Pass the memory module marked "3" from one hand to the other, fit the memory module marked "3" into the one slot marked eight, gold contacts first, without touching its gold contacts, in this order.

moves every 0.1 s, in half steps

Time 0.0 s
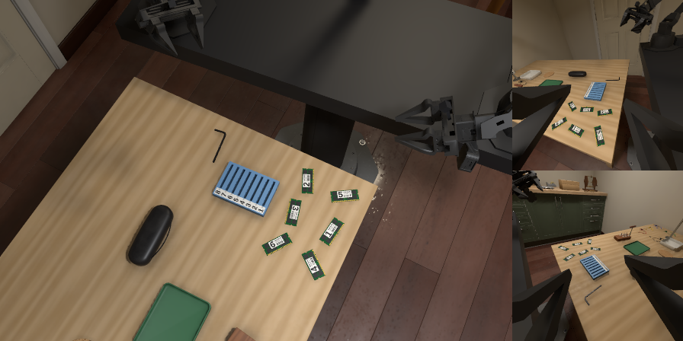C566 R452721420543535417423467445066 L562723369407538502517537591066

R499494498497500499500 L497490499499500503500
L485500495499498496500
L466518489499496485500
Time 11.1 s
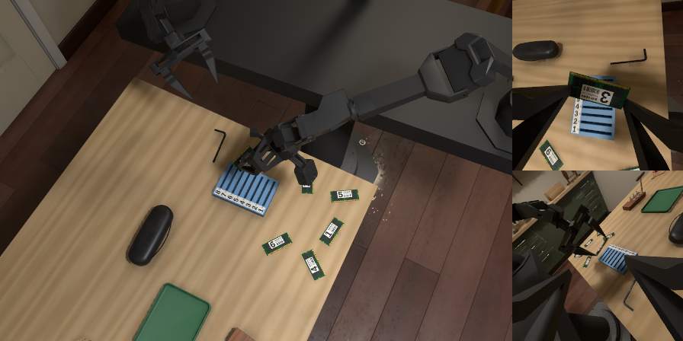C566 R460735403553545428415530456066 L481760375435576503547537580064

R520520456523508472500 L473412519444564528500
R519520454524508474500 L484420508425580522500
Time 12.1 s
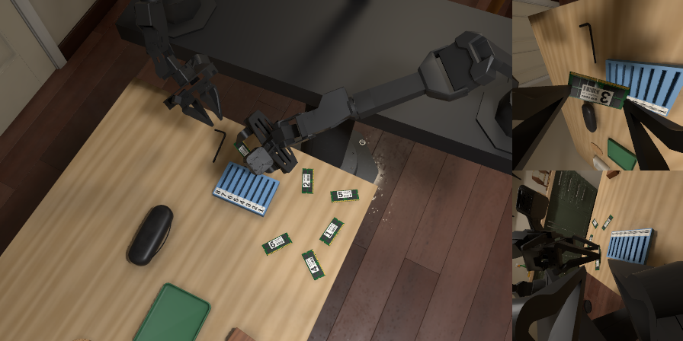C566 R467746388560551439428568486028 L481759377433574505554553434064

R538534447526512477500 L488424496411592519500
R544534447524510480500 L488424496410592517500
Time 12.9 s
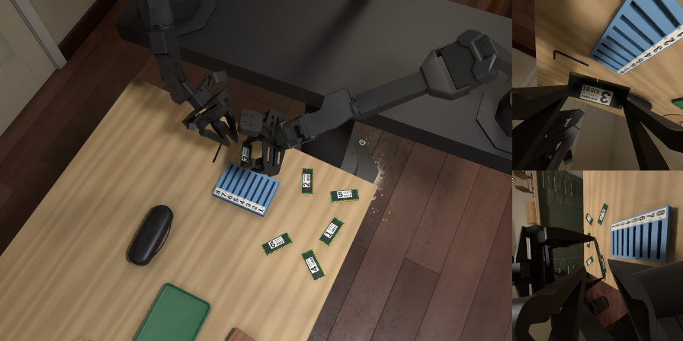C566 R475754380563554444437578504028 L480759377429571504495500400064

hold
hold
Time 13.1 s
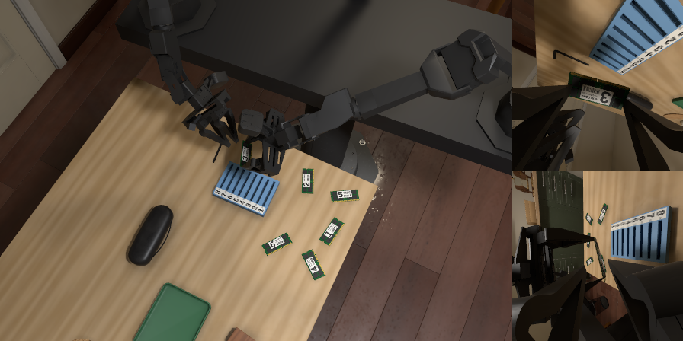C566 R475754380563554444437578504028 L480759377429570504495500400064

R510500488
R518508485496500500490
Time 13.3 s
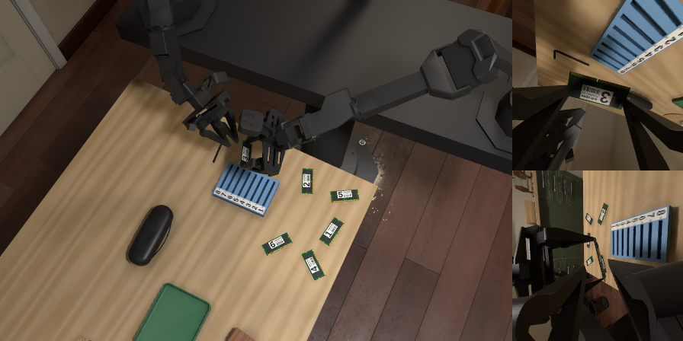C566 R476755380563554444437578505028 L480759377429570504495500400064

R526516479
R529520476494500502500
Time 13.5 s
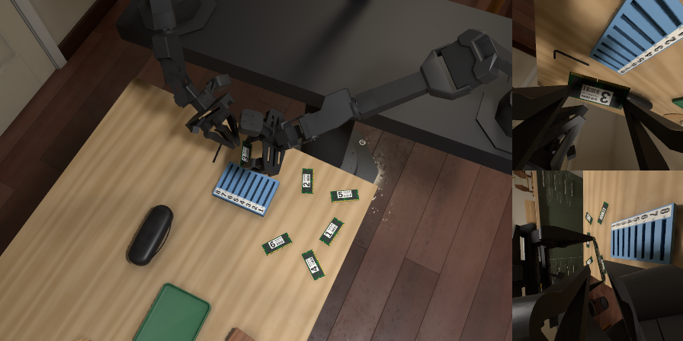C566 R478757379563554444437577504018 L480759377429570504495500400064

R530518473
R529514474
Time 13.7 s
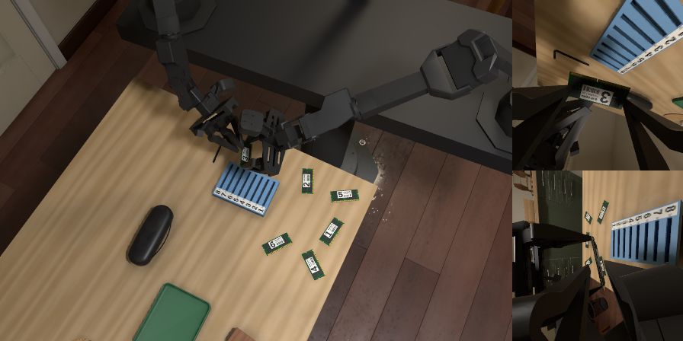C566 R480759377562554444436577503018 L480759377429570504495500400064

R524508478
R517502483
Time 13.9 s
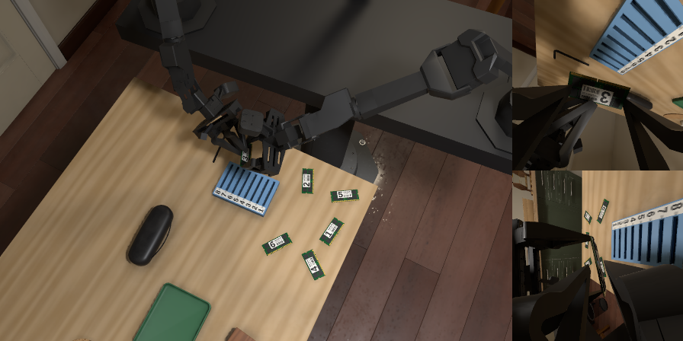C566 R481760376562554443436577503018 L480759377429570504495500400064

hold
R506492489
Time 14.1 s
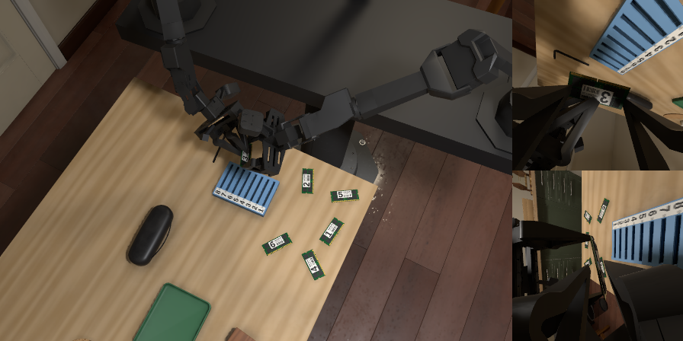C566 R482761376562554443436577503018 L480759377429570504495500400064

hold
hold
hold
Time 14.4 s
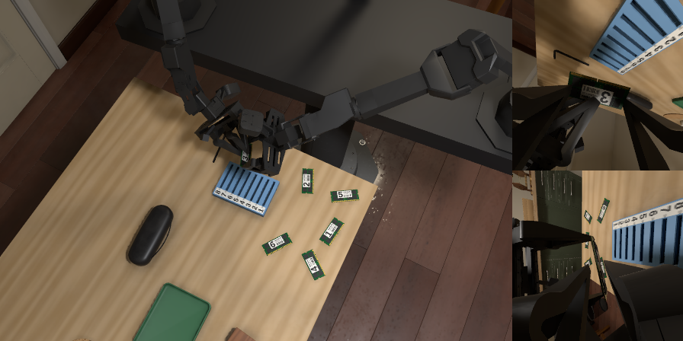C566 R482760376562554443436577503018 L480759377429570504495500400064

R503492490497502499482
hold
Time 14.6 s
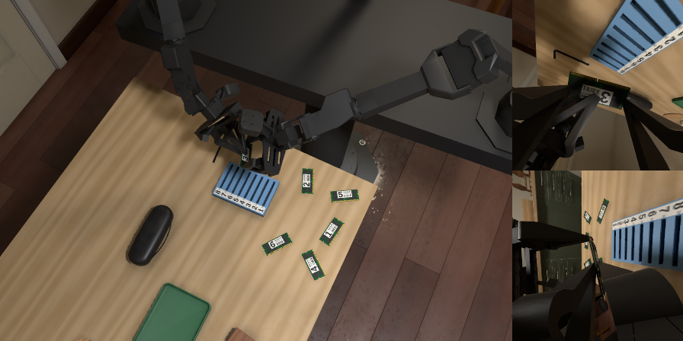C566 R482761376562554443436577504003 L480759377429570504495500400064

hold
hold
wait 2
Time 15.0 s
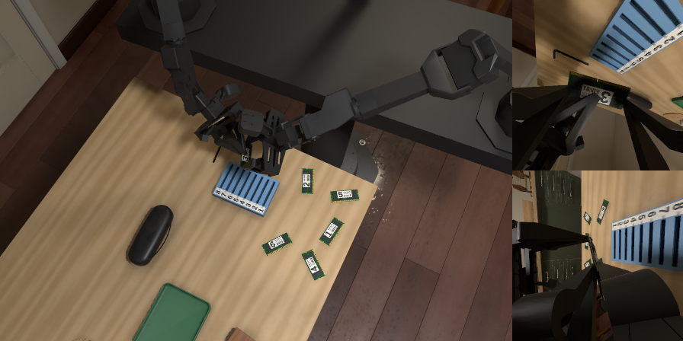C566 R482761375562554443436577504003 L480759377429570504495500400064

L489428500499500513510
hold
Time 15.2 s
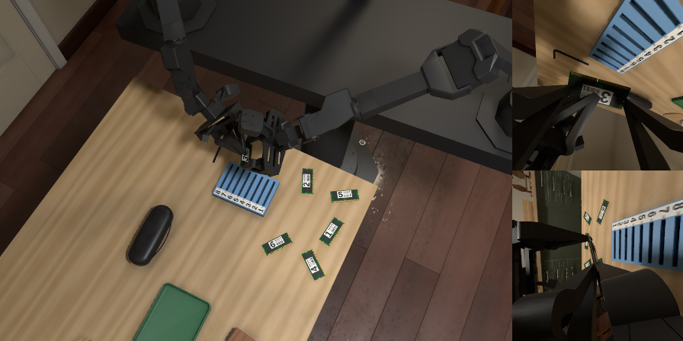C566 R482761375562554443436577504003 L480759377429570504495500400066

L499422498
L519410493500498511500
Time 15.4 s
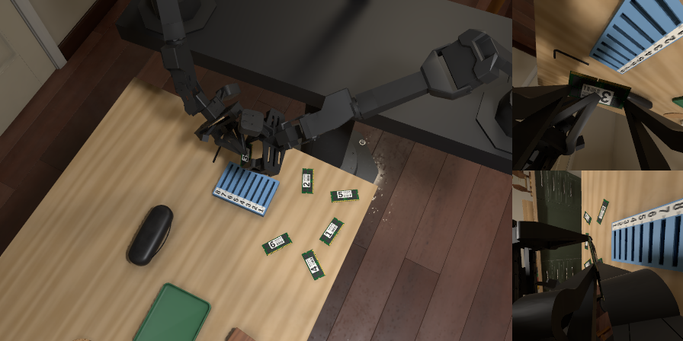C566 R482761375562554443436577504003 L480759377429570504495500400066

R500482496497502503500 L542402482
R489466498495508510500 L567400468
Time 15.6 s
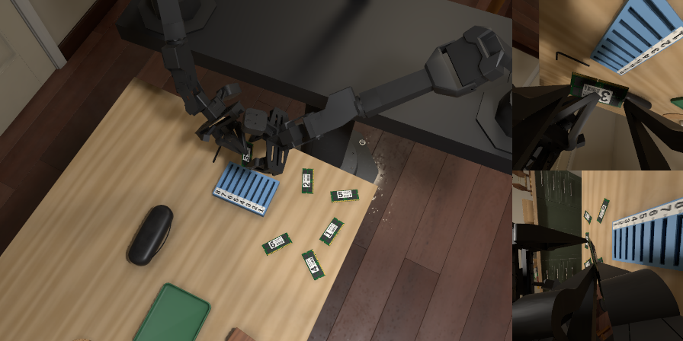C566 R482761376562554443436577504003 L483757377429571504495501400066

R481460495495512521500 L585406454498498511500
R478454487494516528500 L597416446
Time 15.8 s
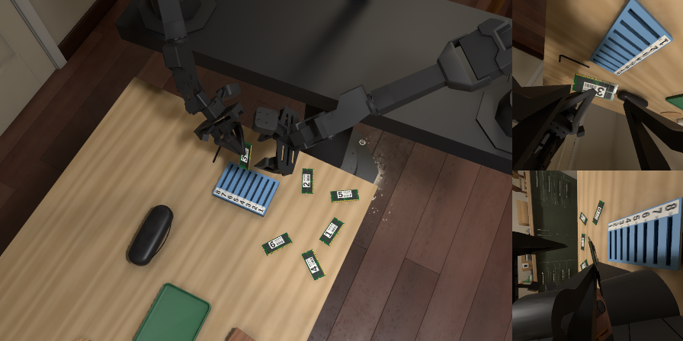C566 R481762376558558443432573507002 L490754375429570505494500400066

R478468481496520534500 L599426445497496510500
R476498481502520538500 L592432450499496509500
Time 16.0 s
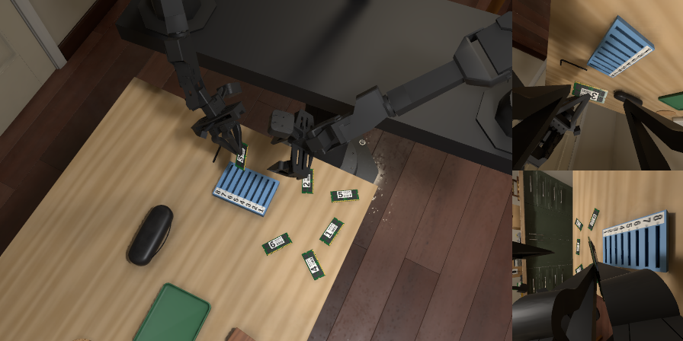C566 R479762376549564441426567511002 L498752371429570505493500400066

R475510480504520539500 L574438459
R476510477505520541500 L549442471
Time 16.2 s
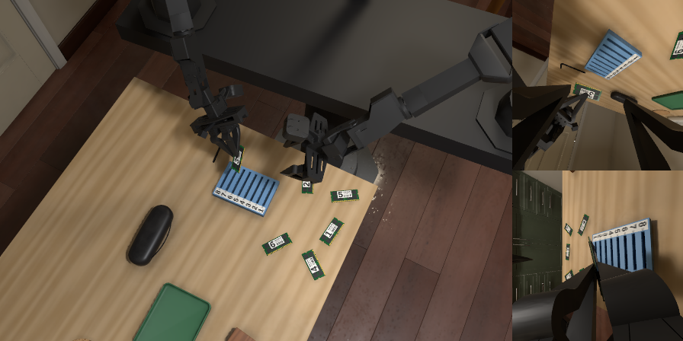C566 R476764375539570440420558516002 L504751368429571504494500400066

R481506477503518535500 L527446481
R488500481
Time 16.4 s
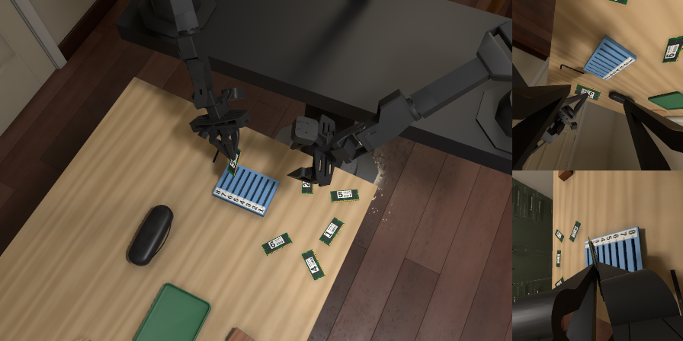C566 R474766374528575440416549522002 L508751367429571504495501400066

R496494484497506514500 L503450492
hold
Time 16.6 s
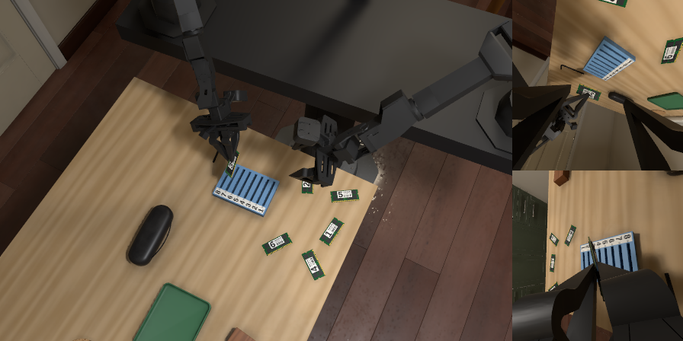C566 R474766373523576439414545524002 L508751366429571504495501400066

R502490489
L496450495
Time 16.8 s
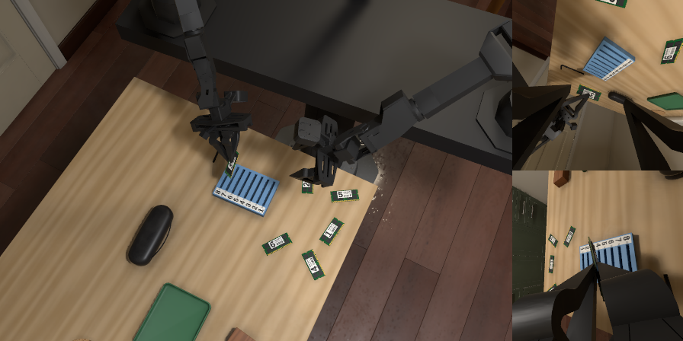C566 R473766373522576439414544524002 L509751366429571504495501400066

hold
R503492490
R503492490498500501500
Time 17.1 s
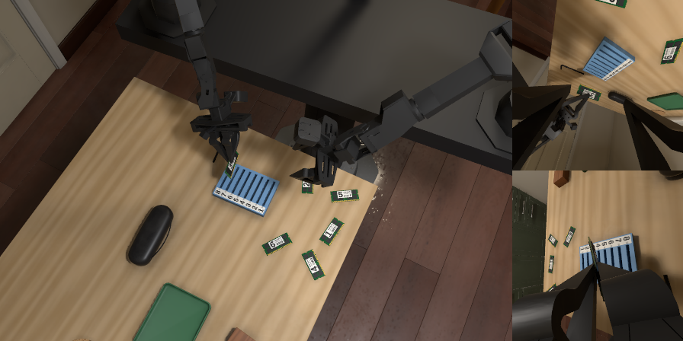C566 R473766373522576439413544524002 L509751366429571504495501400066

hold
hold
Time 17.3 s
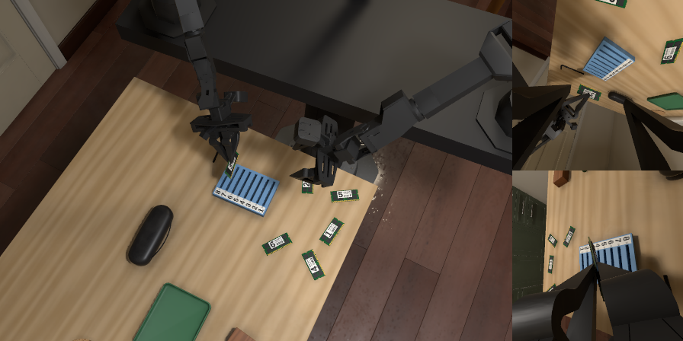C566 R473767373521576439413544524002 L509751366429571504495501400066

hold
R503496490498504505500
